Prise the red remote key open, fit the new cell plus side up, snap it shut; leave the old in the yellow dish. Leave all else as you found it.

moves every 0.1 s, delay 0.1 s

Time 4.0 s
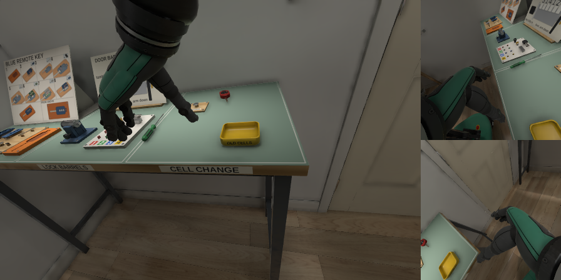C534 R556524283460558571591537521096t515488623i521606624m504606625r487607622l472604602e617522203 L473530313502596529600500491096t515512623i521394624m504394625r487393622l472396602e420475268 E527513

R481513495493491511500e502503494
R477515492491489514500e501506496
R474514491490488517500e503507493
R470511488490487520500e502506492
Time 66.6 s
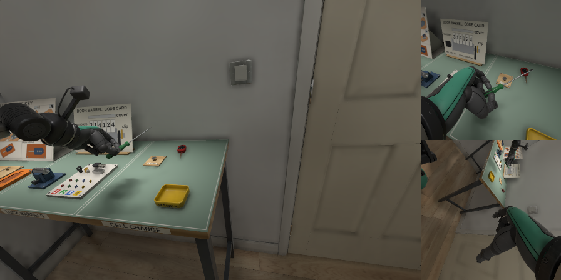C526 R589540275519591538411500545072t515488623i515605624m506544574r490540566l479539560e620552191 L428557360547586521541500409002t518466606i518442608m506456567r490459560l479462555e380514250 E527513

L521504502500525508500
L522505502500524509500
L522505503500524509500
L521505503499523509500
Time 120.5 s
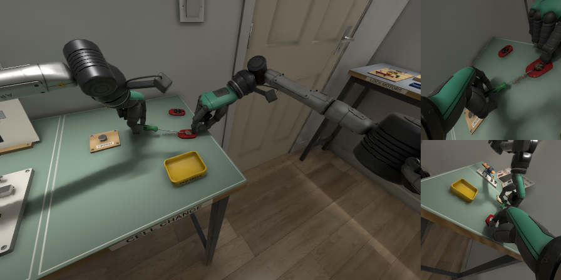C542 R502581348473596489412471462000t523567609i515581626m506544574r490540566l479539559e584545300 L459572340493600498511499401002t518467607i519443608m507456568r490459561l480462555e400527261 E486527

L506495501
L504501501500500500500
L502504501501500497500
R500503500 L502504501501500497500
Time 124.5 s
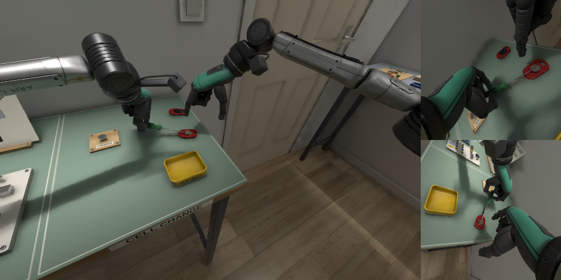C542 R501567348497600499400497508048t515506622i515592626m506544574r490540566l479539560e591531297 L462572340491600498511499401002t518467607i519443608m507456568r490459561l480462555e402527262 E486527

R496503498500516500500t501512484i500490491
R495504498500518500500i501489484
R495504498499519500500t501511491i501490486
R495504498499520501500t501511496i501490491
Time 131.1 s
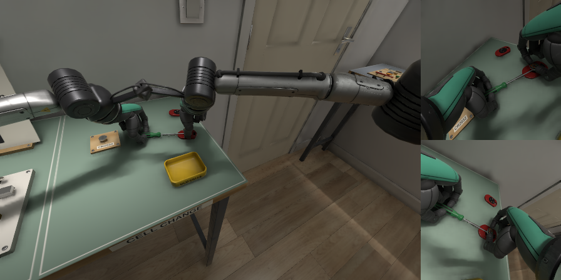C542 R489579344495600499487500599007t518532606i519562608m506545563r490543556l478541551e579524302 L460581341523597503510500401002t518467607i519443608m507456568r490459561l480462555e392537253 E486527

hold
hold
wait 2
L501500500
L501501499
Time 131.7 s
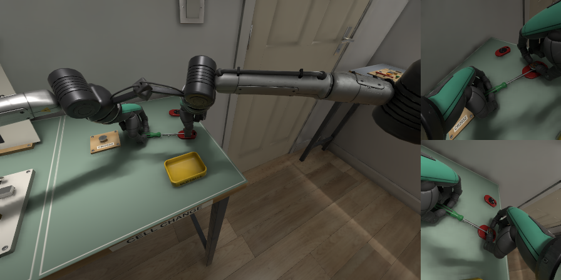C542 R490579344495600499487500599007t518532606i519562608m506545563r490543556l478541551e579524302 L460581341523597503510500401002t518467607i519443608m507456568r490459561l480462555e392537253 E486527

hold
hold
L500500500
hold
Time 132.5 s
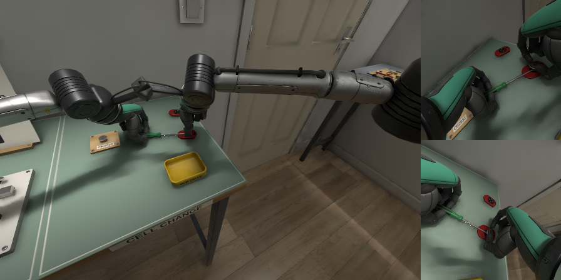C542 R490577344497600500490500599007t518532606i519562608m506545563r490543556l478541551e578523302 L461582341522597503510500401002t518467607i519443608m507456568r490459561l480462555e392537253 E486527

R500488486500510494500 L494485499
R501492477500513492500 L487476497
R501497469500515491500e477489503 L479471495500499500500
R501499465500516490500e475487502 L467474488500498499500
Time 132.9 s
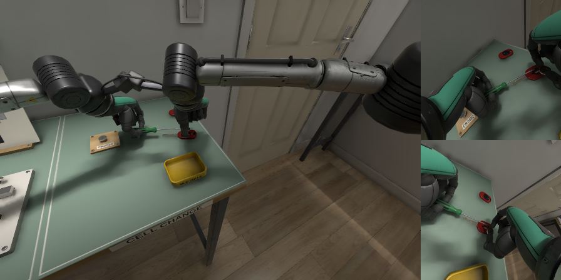C542 R490574336506600499507500600007t518532606i519562608m506545563r490543556l478541551e571519303 L456573339522597503511500401002t518467607i519443608m507456568r490459561l480462555e390534250 E486527

R502500464500516490500e472490502 L457480480500496499500
R501499464500516490500e469484499 L451485475500495499500
R502502465500516490500e468478496 L449489472500495499500
R502499469500515491500 L449488473500495499500
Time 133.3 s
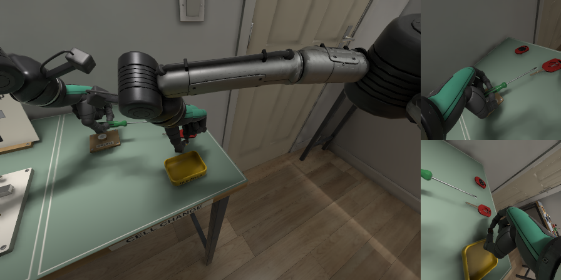C542 R492574322519598497528497596007t518532606i519562608m506545563r490543556l478541551e560512302 L438566331524597505517501401002t518467607i519443608m507456568r490459561l480462555e381532234 E486527

R502501472500513492500 L450491472500495499500
R501502480500511494500 L450490473500495499500
R501504488500508496500 L450489473500495499500
R501503494e489478490 L450489473499495499500
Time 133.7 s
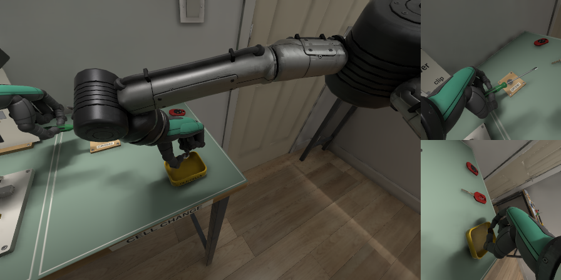C542 R493574313527596495543493590007t518532606i519562608m506545563r490543556l478541551e552511302 L417563320525597507524501403002t518467607i519443608m507456568r490459561l480462555e377533215 E486527

R501501498499501499500 L450489473499495499500
L449489472500494499500
R500502499 L450491472500494499500
R500500500500500500500 L450490474500495499500
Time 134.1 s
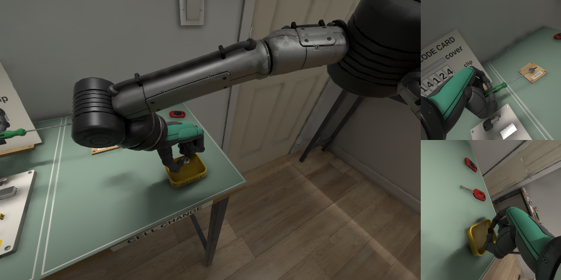C542 R493576313528596493543494590007t518532606i519562608m506545563r490543556l478541551e550507300 L397560309526596509532501405002t518467607i519443608m507456568r490459561l480462555e376533200 E486527

L450490474500495499500e504503472
R500499500 L454490475500495499500e504504477
L460492477500496499500e503503483
L469492483500497499500e503501488
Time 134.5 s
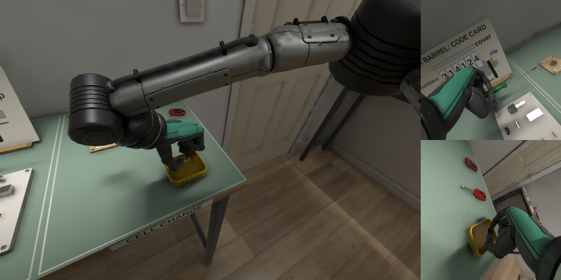C542 R493574312528596494543493590007t518532606i519562608m506545563r490543556l478541551e550506300 L378555299527596511538500407002t518467607i519443608m507456568r490459561l480462555e378533189 E486527

L478495488
L489498493499499500500
L496499498
hold
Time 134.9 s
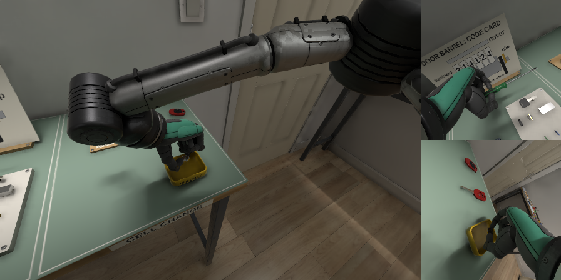C542 R493574312528596494543493590007t518532606i519562608m506545563r490543556l478541551e550506300 L372553295527596511539500408002t518467607i519443608m507456568r490459561l480462555e379533187 E486527

hold
hold
R502508499e498496498
R503516498e497491496
R503518499
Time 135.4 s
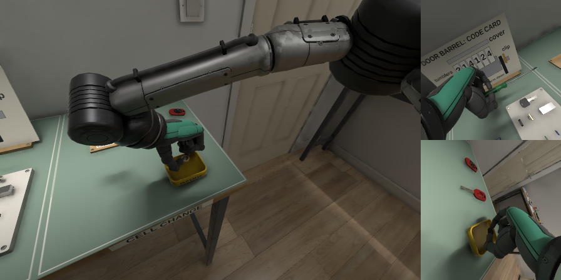C542 R493578312528596493543493590007t518532606i519562608m506545563r490543556l478541551e549505299 L372554296527596511539500408002t518467607i519443608m507456568r490459561l480462555e379533187 E486527

R502514499
R501509499
hold
hold
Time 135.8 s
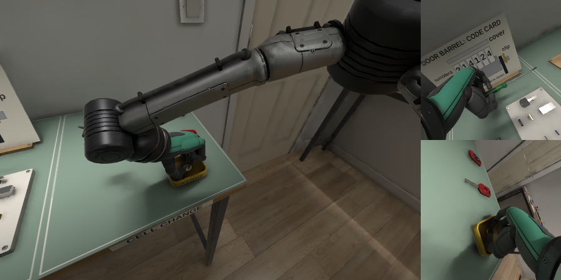C542 R494582312528596494543493590007t518532606i519562608m506545563r490543556l478541551e548506299 L372554296527596511539500408002t518467607i519443608m507456568r490459561l480462555e379533187 E486527

hold
hold
Rt500503499i500495498
Rt500501499i500498499
Rt500499500i500501500
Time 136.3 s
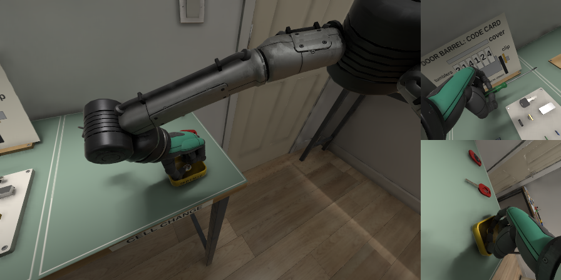C542 R494582312528596494543493590007t518531607i518561608m506545563r490543556l478541551e548506299 L372554296527596511539500408002t518467607i519443608m507456568r490459561l480462555e379533187 E486527

Ri500502500
Rt500497500i500503500
Rt500497500i500504500m500499504r500499502l500499502
Rm500499506r500498506l501498505
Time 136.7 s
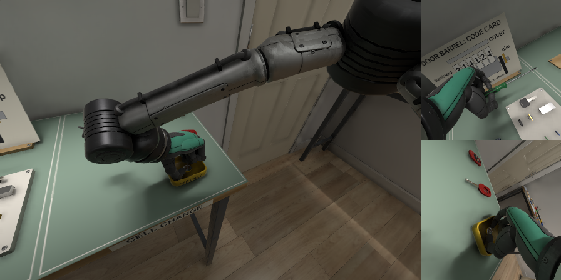C542 R494582312528596494543493590010t518530606i518564608m506545563r490543556l478541551e548506299 L372554296527596511539500408002t518467607i519443608m507456568r490459561l480462555e379533187 E486527

Ri499502500
Rm500500505r500499504
R500499500r500500502l500500502
R500498500t499499500r500500502
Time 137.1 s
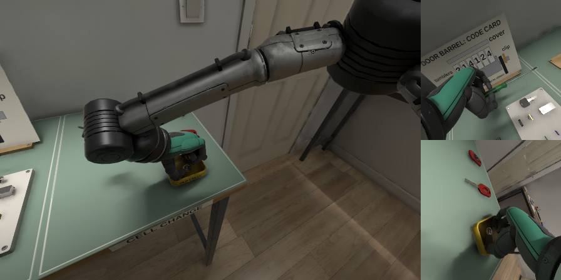C542 R494582312528596494543493590012t518528606i517566608m506544570r490541562l479539556e548506299 L372554296527596511539500408002t518467607i519443608m507456568r490459561l480462555e379533187 E486527

R500495500m500500501
R500493500m500500502l500500501
R501490500r500499501l500500501
R501488500m500500502r500500502l500500502
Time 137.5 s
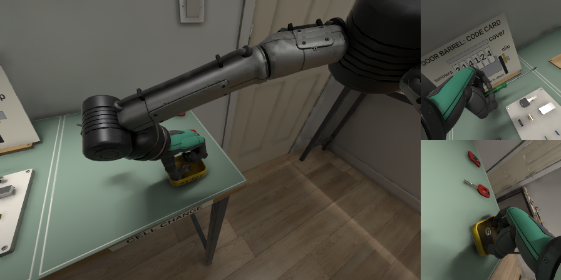C542 R494580312528596494543493590013t517527606i517566608m506544572r490541563l478539557e549505299 L372554296527596511539500408002t518467607i519443608m507456568r490459561l480462555e379533187 E486527

R500486500m500500502r500500502
R499487500500499500500r500500502
R493491502500497502500l501500501
R485496505500495504500r500499501
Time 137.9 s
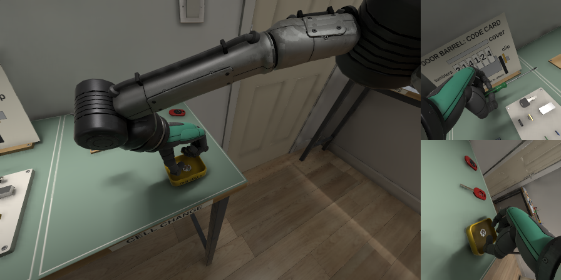C542 R494575312528596494543493590013t517527606i517566608m506543574r490541566l478539559e550503298 L372554296527596511539500408002t518467607i519443608m507456568r490459561l480462555e379533187 E486527

R475499509500492506500e492500499
R468499512500489507500e489501499
R461499515500486509500e490503500
R457499516500485511500
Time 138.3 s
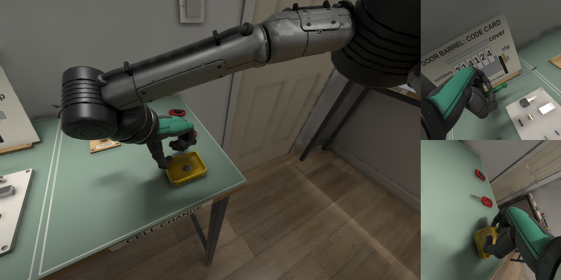C542 R483574316520598496532497595013t517527606i517566608m506544574r490540566l479539560e546504298 L372554296527596511539500408002t518467607i519443608m507456568r490459561l480462555e379533187 E486527

R455500517500484512500
R455500517500484512500
R455500518500484512500
R455500518500484512500e489511503
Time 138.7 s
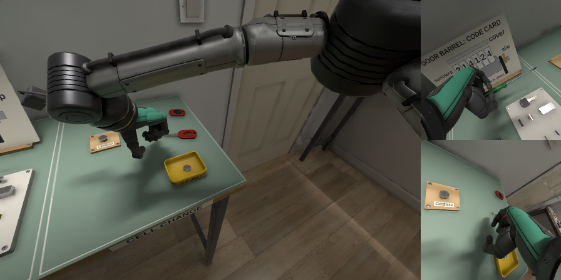C542 R464575323506600498511501599013t517527606i517566608m506544574r490540566l479539560e542508299 L372554296527596511539500408002t518467607i519443608m507456568r490459561l480462555e379533187 E486527

R454500518500484512500e488511501
R455499517500485512500
R460500515500486511500
R465500514500488510500
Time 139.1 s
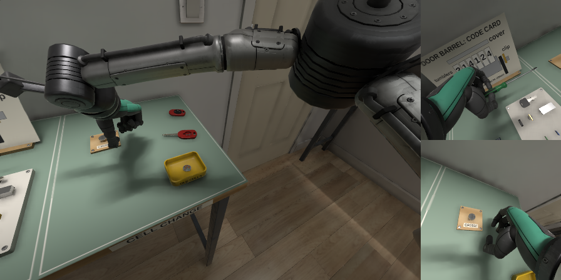C542 R445575330491600497490502599013t517527606i517566608m506544574r490540566l479539560e537513300 L372554296527596511539500408002t518467607i519443608m507456568r490459561l480462555e379533187 E486527

R473500511501490508500
R480500508501493506500
R489500504
hold
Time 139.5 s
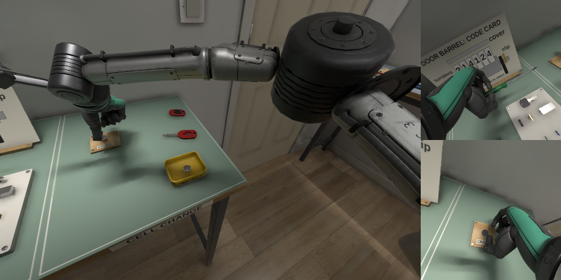C542 R435575334482598496477500597013t517527606i517566608m506544574r490540566l479539560e534517300 L372554296527596511539500408002t518467607i519443608m507456568r490459561l480462555e379533187 E486527

R500499500500499501500
hold
R500500500500500500500
R500500500
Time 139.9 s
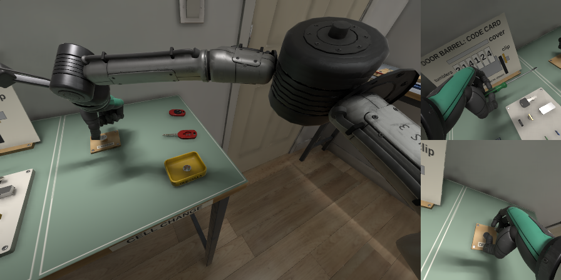C542 R435575334482598495476500597013t517527606i517566608m506544574r490540566l479539560e534518300 L372554296527596511539500408002t518467607i519443608m507456568r490459561l480462555e379533187 E486527

hold
R501503499
R501510497
R501516497e500504501
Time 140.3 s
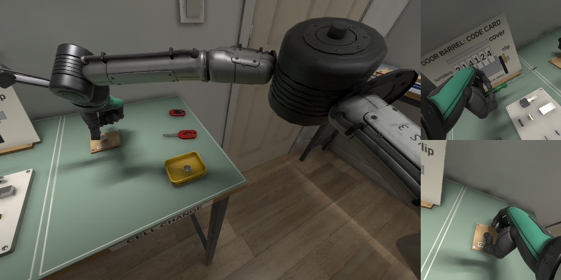C542 R435576334482598496477500597013t517527606i517566608m506544574r490540566l479539560e534518300 L372554296527596511539500408002t518467607i519443608m507456568r490459561l480462555e379533187 E486527

R501516498e499504501
R500511499e499502500
hold
hold
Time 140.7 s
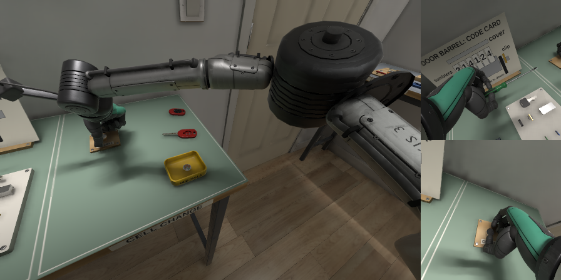C542 R435581333482598496477500597013t517527606i517566608m506544574r490540566l479539560e534519300 L372554296527596511539500408002t518467607i519443608m507456568r490459561l480462555e379533187 E486527

hold
hold
Rt500503500i500497500
Rt501505500i501495500
Ri501495500
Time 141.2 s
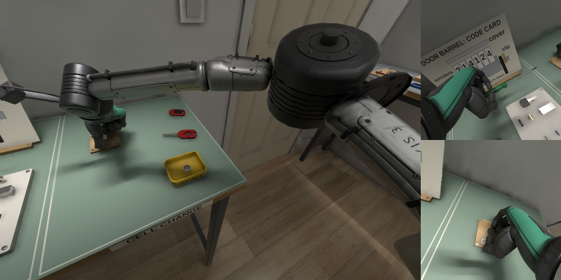C542 R435581333482598496477500597009t517529606i518564608m506544574r490540566l479539560e534519300 L372554296527596511539500408002t518467607i519443608m507456568r490459561l480462555e379533187 E486527

Ri501495500
Rt500498500i500499499
Rt500500499i500497498m500500499r500500498l500500499
Rt500502498i500497497m500500497r500500497l500500497
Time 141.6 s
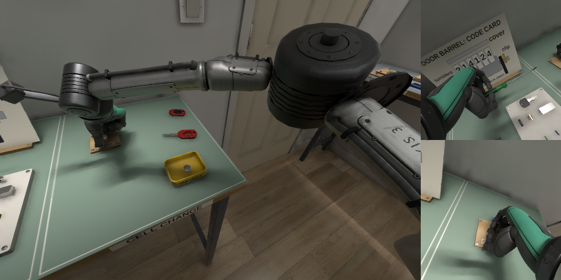C542 R435581333482598496477500597007t518530607i518562608m506544574r490540566l479539560e534519300 L372554296527596511539500408002t518467607i519443608m507456568r490459561l480462555e379533187 E486527

Rt500504499i500496499
Rt500504499m500500497r500500497
Rm500500497r500500497l501500498
Rm500500497l501501498
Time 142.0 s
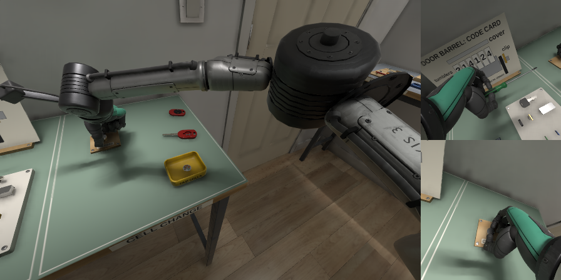C542 R435581333482598496477500597006t518531606i518561608m506544571r490540563l479539557e533519300 L372554296527596511539500408002t518467607i519443608m507456568r490459561l480462555e379533187 E486527

Rt500503498m500500497r500500497l501501498
R501496500500500499500m500500497l500500498
R501489500500501497500
R508484501501501494500i501496498m500501498r500501498l500500498
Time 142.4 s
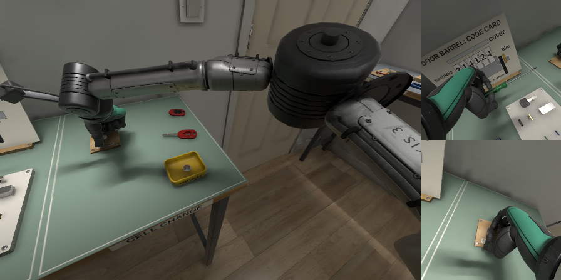C542 R435580333483598496477500597006t518531607i518561608m507544567r490540560l479540554e533518300 L372554296527596511539500408002t518467607i519443608m507456568r490459561l480462555e379533187 E486527

R521485503502502491500 L500499499
R537490507503502488500
R548497509502503486500m500500499r499501499l500501499e523486502
R555501511502503485500e525485502
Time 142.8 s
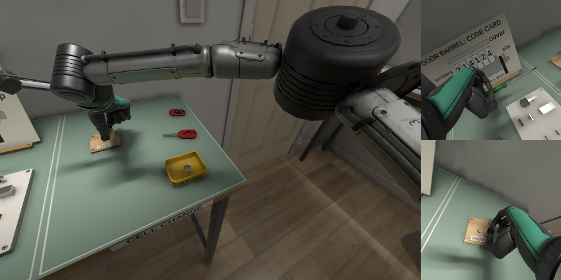C542 R446575335496600499479500598006t518531607i518561608m506545565r491541558l479540553e539513300 L372554296527596511539500408002t518467607i519443608m507456568r490459561l480462555e379533187 E486527

R557502512502503485500e527488502
R558503511502503485500e528491503
R557502511503503485500e528491500
R555504510503503485500e523491499
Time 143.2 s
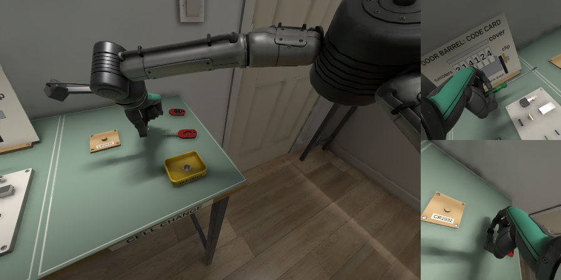C542 R469576340516599502484501599006t518531607i518561608m507544565r490541558l478541552e550509301 L372554296527596511539500408002t518467607i519443608m507456568r490459561l480462555e379533187 E486527

R550504510502503486500e521493498 Le499502500
R541501509502502489500e518494498
R533503506501502491500e515498499
R520500504e507497499
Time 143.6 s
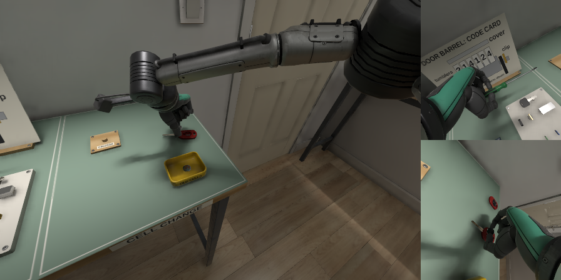C542 R488577344532595504487500599006t518531607i518561608m507544565r490541558l478541552e558506300 L372553295527596511539500408002t518467607i519443608m507456568r490459561l480462555e379533187 E486527

R509499502500501497500
R502500499
hold
hold
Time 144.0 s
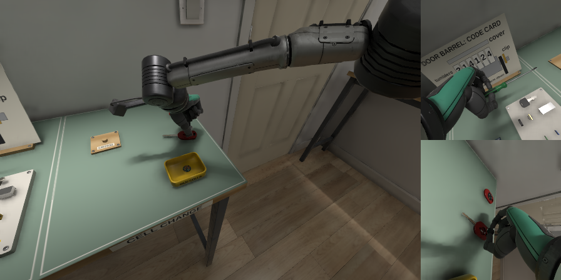C542 R492578345536593504488500599006t518531607i518561608m507544565r490541558l478541552e558507301 L372554296527596511539500408002t518467607i519443608m507456568r490459561l480462555e379533187 E486527

hold
hold
hold
R500498500
R500499500
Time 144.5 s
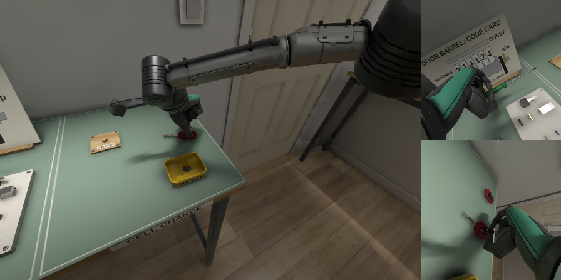C542 R492578345536593504488500599006t518531607i518561608m507544565r490541558l478541552e558506300 L372554296527596511539500408002t518467607i519443608m507456568r490459561l480462555e379533187 E486527

R500499500
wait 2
R500503500
R499507500i500497499r500501500
R499509500500499500500
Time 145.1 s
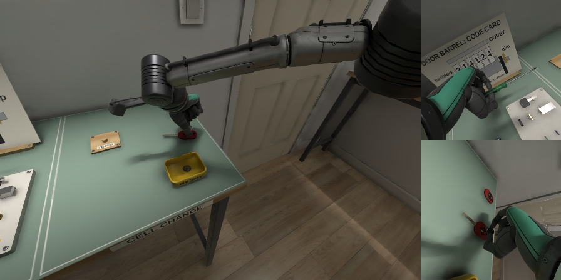C542 R492579345536593504488500599006t518531607i518561608m507544565r490541558l478541552e558507301 L372554296527596511539500408002t518467607i519443608m507456568r490459561l480462555e379533187 E486527

R499508500
R499506500
R499505499
R498503499500500501500
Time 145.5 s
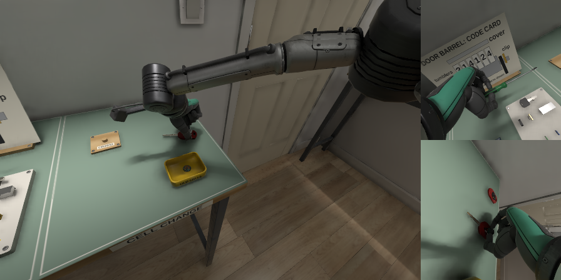C542 R491582345536593504487500599006t518531607i518561608m507544565r490542558l478541552e557508301 L372554296527596511539500408002t518467607i519443608m507456568r490459561l480462555e379533187 E486527

R497502499500500503500
R497500500500500507500
R498500500499500510500
R500500500498500514500t500502498i500498500l500500501
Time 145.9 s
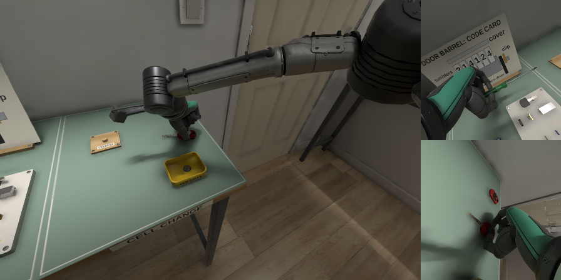C542 R490582345530595504487500599006t518531607i518561608m507544565r490542558l478541552e560510301 L372554296527596511539500408002t518467607i519443608m507456568r490459561l480462555e379533187 E486527

R501500500498500515500m500500501r500500501
R501500499498500511500m500500502
Rl501499501
hold
